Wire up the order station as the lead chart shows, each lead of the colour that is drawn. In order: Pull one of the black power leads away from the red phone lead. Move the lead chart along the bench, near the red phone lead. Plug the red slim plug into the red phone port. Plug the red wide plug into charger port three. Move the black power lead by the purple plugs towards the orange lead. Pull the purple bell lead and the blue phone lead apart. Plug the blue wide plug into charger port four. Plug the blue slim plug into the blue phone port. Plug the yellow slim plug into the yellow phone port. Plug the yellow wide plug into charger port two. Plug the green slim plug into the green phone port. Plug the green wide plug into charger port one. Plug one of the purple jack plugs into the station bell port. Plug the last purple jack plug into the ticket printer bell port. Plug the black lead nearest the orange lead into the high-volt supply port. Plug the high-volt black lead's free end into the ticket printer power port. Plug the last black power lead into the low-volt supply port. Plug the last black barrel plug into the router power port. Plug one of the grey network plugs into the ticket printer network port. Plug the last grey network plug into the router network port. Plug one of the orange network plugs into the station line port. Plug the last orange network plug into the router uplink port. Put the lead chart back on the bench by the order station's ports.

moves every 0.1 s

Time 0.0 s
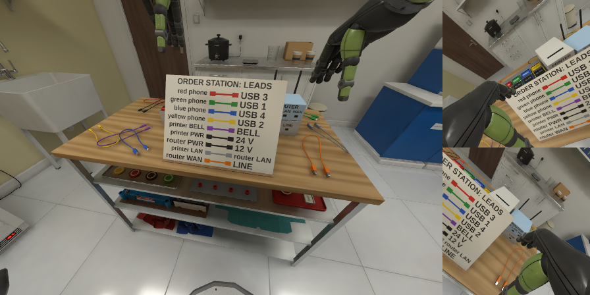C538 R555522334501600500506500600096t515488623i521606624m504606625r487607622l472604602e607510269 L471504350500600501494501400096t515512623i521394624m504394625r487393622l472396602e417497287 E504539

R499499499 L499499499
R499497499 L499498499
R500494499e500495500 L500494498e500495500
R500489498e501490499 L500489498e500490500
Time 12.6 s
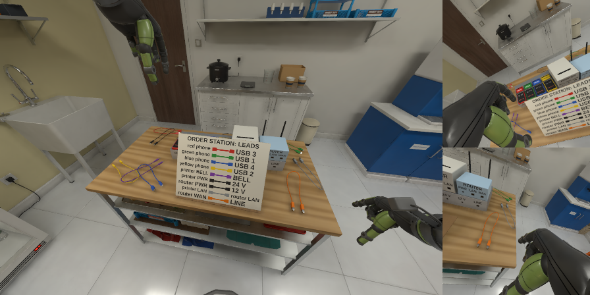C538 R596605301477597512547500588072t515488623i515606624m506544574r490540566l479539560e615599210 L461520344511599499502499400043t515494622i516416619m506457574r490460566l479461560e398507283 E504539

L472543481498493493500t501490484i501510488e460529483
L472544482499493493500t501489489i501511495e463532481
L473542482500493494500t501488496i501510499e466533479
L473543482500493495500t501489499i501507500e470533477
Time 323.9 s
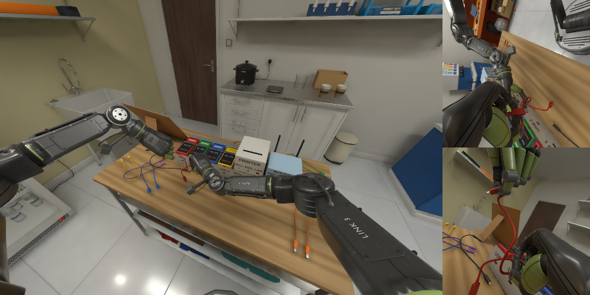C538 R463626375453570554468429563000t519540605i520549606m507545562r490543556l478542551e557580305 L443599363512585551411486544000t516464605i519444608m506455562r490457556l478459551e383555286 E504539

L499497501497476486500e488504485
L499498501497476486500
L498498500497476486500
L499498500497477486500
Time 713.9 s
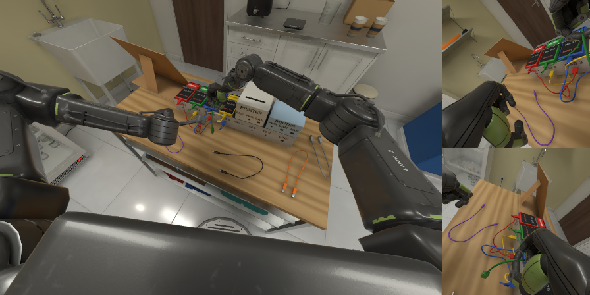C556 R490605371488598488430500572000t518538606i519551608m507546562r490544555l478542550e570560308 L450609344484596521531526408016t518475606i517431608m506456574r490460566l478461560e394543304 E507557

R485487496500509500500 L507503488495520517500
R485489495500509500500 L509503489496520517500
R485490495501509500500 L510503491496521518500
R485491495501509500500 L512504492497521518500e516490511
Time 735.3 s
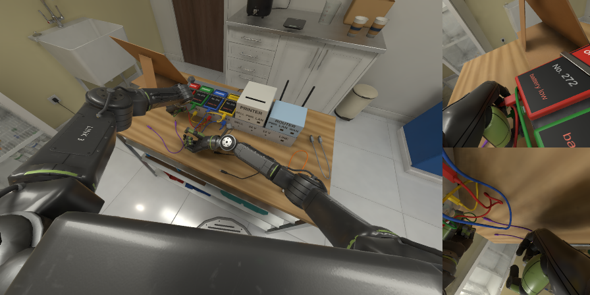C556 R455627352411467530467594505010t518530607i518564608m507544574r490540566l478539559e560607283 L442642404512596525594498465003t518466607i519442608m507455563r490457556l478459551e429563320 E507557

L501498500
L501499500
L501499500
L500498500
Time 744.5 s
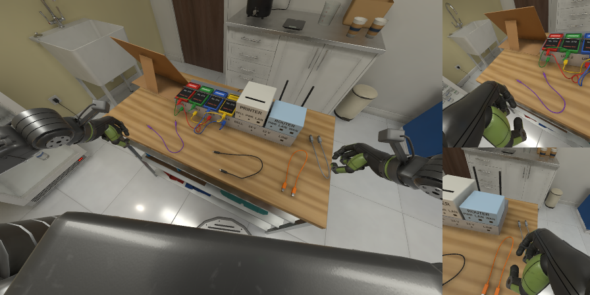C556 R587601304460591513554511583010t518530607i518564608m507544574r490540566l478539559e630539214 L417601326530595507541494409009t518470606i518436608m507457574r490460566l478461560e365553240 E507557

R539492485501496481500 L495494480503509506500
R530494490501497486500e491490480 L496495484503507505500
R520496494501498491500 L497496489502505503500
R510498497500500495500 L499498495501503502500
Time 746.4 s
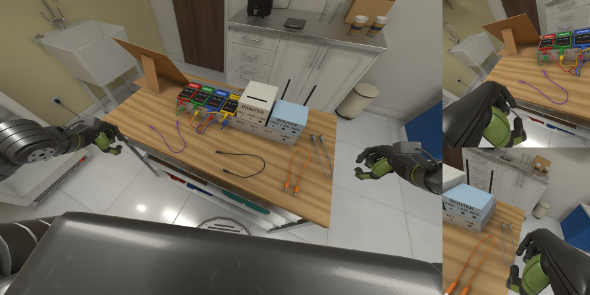C556 R598600300477597513552501585010t518530607i518564608m507544574r490540566l478539559e625534205 L414599320524597509532501405009t518470606i518436608m507457574r490460566l478461560e365556228 E507557

B491540498
B489547497
B487552498
R500500500 B486557498
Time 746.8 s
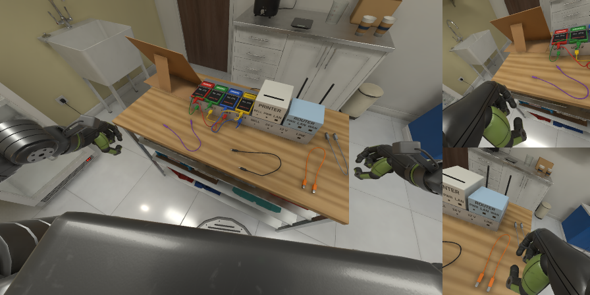C556 R599599300478597513552500585010t518530607i518564608m507544574r490540566l478539559e626534205 L415599320524597509532500405009t518470606i518436608m507457574r490460566l478461560e367556228 E507557

B486560497
B486562497
B486562497
B486561497
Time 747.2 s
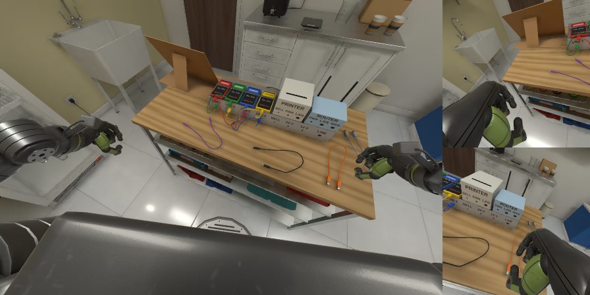C556 R599599300478597513552500585010t518530607i518564608m507544574r490540566l478539559e627534205 L415599320524597509532500405009t518470606i518436608m507457574r490460566l478461560e367556229 E507557

B486559497
B487555497
B488548498
B490542498
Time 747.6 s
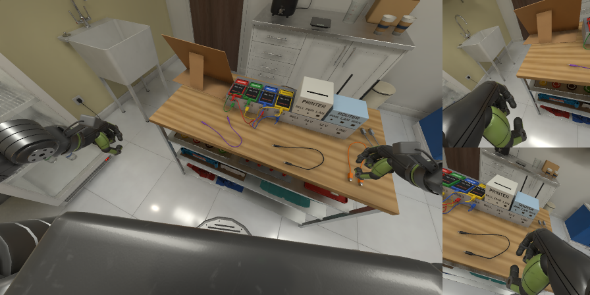C556 R599599300478597513552500585010t518530607i518564608m507544574r490540566l478539559e628534205 L415599320525597509532500405009t518470606i518436608m507457574r490460566l478461560e369556229 E507557

B492535498
B494526499
B496517499
B498508500
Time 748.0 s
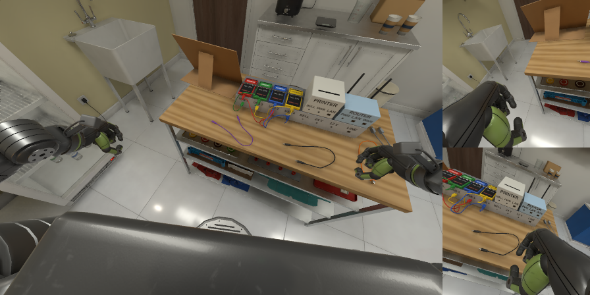C556 R600599300478597513552500585010t518530607i518564608m507544574r490540566l478539559e628534205 L416599320525597509532500405009t518470606i518436608m507457574r490460566l478461560e369556229 E507557

hold
hold
hold
hold
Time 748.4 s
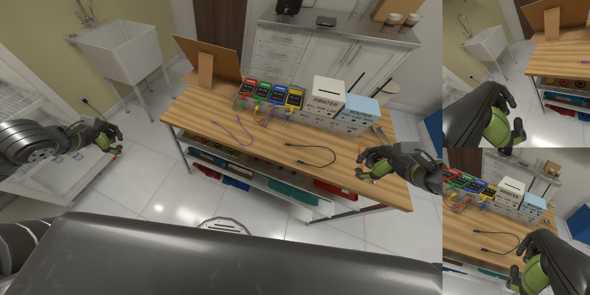C556 R599600300478597513552500585010t518530607i518564608m507544574r490540566l478539559e626534205 L415599320524597509532501405009t518470606i518436608m507457574r490460566l478461560e367556229 E507557

hold
hold
hold
hold
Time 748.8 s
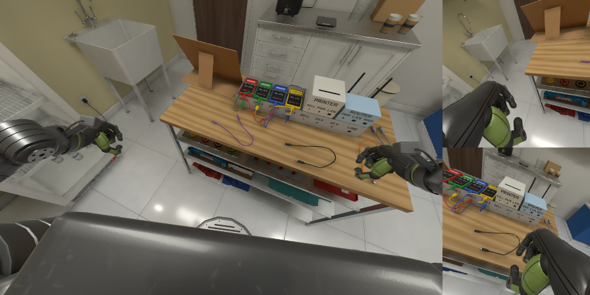C556 R599599300478597513552500585010t518530607i518564608m507544574r490540566l478539559e627534205 L415599320524597509532500405009t518470606i518436608m507457574r490460566l478461560e367556229 E507557

R492503507500501500500
R482507515500502500500
R472511523499502500500
R466513528499503500500
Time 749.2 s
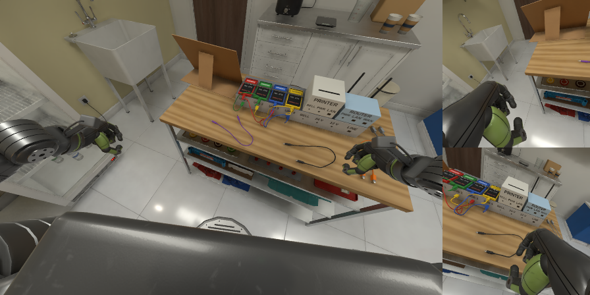C556 R592602306478597513554500584010t518530607i518564608m507544574r490540566l478539559e631541216 L415599320524597509532501405009t518470606i518436608m507457574r490460566l478461560e367556229 E507557

R462515532499504501500
R460515533499505501500
R459515532499505500500
R459515532499505500500
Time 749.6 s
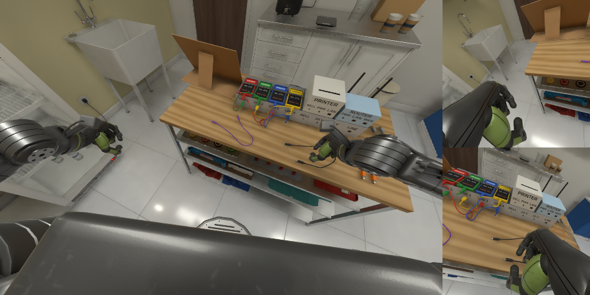C556 R575609319479597514560502580010t518530607i518564608m507544574r490540566l478539559e631559246 L415599320524597509532500405009t518470606i518436608m507457574r490460566l478461560e367556229 E507557

R458516532498505500500e474534567
R458516532498505500500e468529562
R458515532499505499500e464526556
R458515532499505499500e460523551
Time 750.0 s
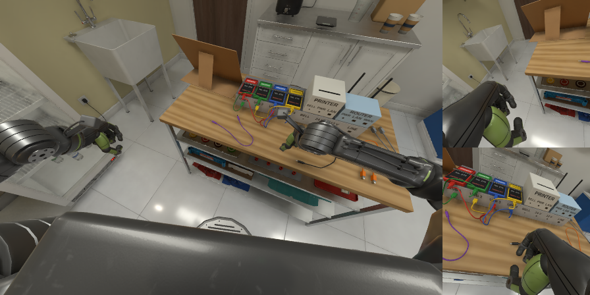C556 R557616334480597513566504575010t518530607i518564608m507544574r490540566l478539559e618573272 L415599320524597509532500405009t518470606i518436608m507457574r490460566l478461560e367556228 E507557

R459515532499505499500
R459515531499505499500
R459515530499505499500
R459515531500505499500
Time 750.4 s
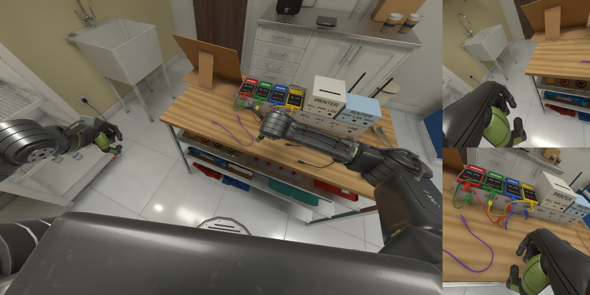C556 R539623348483598512571504570010t518530607i518564608m507544574r490540566l478539559e597580290 L415599320524597509532500405009t518470606i518436608m507457574r490460566l478461560e368556228 E507557

R460515531500505499500e450506528
R460515531500505498500e448502525
R461515530500504498500e446501521
R463515528500504498500
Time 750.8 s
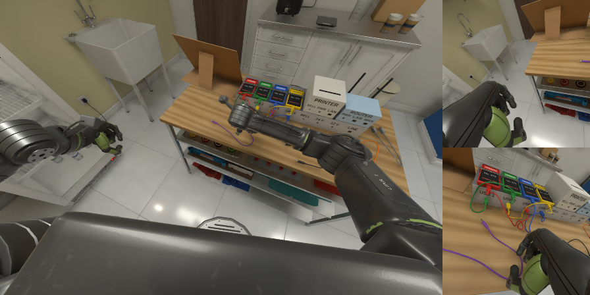C556 R521631362487598512576502565010t518530607i518564608m507544574r490540566l478539559e575582301 L415599320524597509532500405009t518470606i518436608m507457574r490460566l478461560e368556228 E507557

R472519522501504498500
R482523514
R492523507501501500500
R499518501
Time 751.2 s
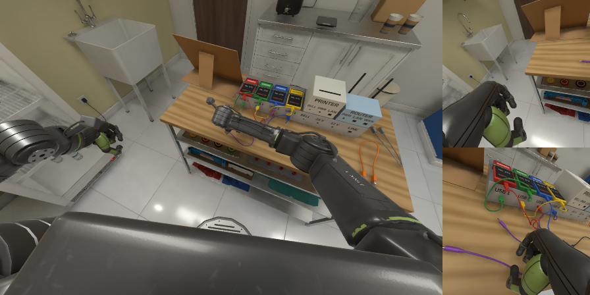C556 R512640369489599513579500562010t518530607i518564608m507544574r490540566l478539559e560585302 L416599320524597509532500405009t518470606i518436608m507457574r490460566l478461560e368556228 E507557

R502510499
R501503499
hold
hold
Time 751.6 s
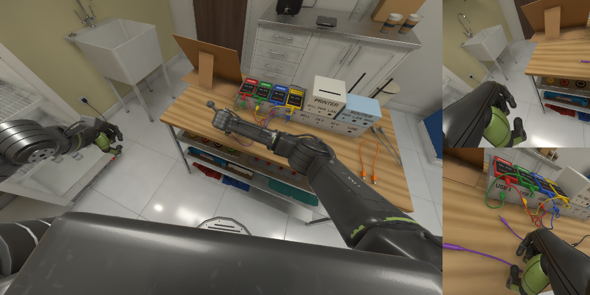C556 R512643369489598514579500562010t518530607i518564608m507544574r490540566l478539559e559586302 L415599320524597509532500405009t518470606i518436608m507457574r490460566l478461560e368556228 E507557

hold
hold
R502498498
R503498498
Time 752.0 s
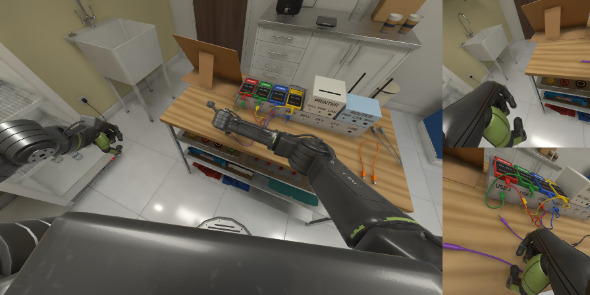C556 R512643369489598514579500562010t518530607i518564608m507544574r490540566l478539559e559586302 L415599320524597509532500405009t518470606i518436608m507457574r490460566l478461560e368556228 E507557

hold
hold
hold
R500506498
R499513498
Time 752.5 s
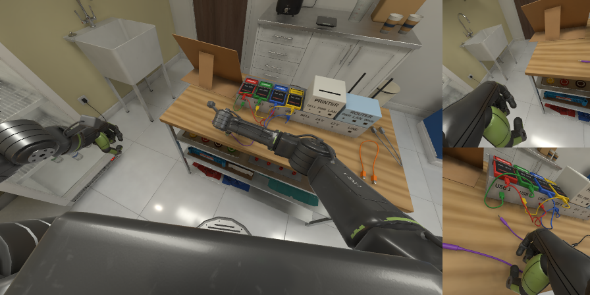C556 R512644369489598514579500562010t518530607i518564608m507544574r490540566l478539559e559586301 L415599320524597509532500405009t518470606i518436608m507457574r490460566l478461560e368556228 E507557

R499514498
R500512499
R501510499
R501509499
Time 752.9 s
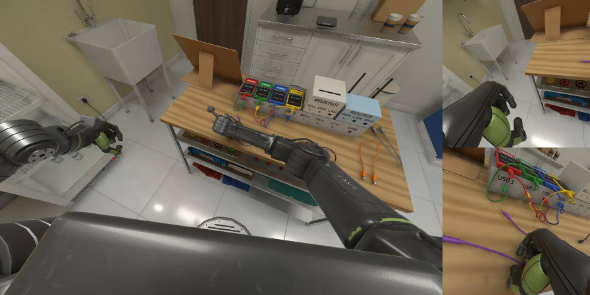C556 R512650369489598514579500562010t518530607i518564608m507544574r490540566l478539559e557589300 L415599320524597509532500405009t518470606i518436608m507457574r490460566l478461560e368556228 E507557

hold
hold
hold
Rt500505501i500496501
hold
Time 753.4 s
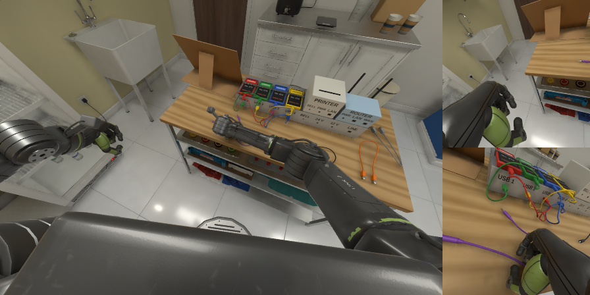C556 R512650369489598514579500562008t518530606i518564607m507544574r490540566l478539559e557589300 L415599320524597509532500405009t518470606i518436608m507457574r490460566l478461560e368556229 E507557

Rt500504500
Rt500502500i501495500
hold
Rt500502500i501496500
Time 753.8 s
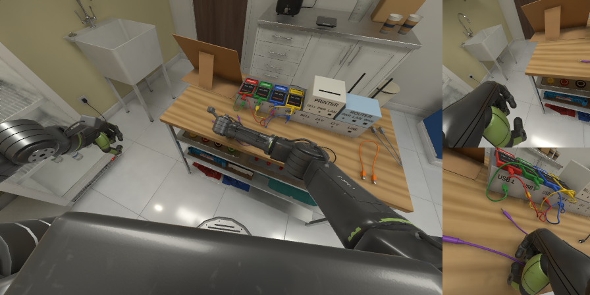C556 R512650369489598514579500562001t518534606i519558607m507544574r490540566l478539559e557589300 L415599320524597509532500405009t518470606i518436608m507457574r490460566l478461560e368556229 E507557

Ri500496501
Rt500502501i500496501
Rt500502501i500496501
Rt499503501i500496501
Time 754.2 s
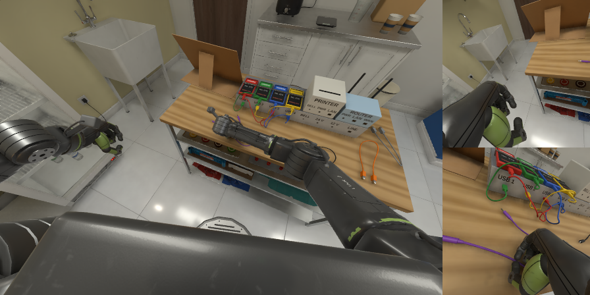C556 R512650369489598514579500562000t518537606i519553607m507544574r490540566l478539559e557589300 L415599320524597509532500405009t518470606i518436608m507457574r490460566l478461560e368556229 E507557

Rt500503501i501496500
Rt500503501i501496500
Rt500504500i501496499
Rt500502498i500497498
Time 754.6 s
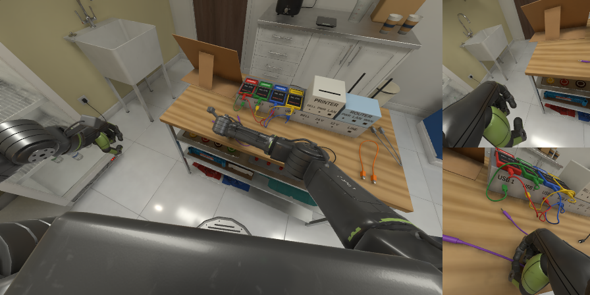C556 R512650369489598514579500562000t518538607i520552608m507544574r490540566l478539559e557589300 L415599320524597509532500405009t518470606i518436608m507457574r490460566l478461560e368556229 E507557

Rt500506496i501493496m500500497r500500497l501500498
Rt501510495i502490494
Ri501491495m500500497r500500497l501501497
Rt500510495m500500497r500500497
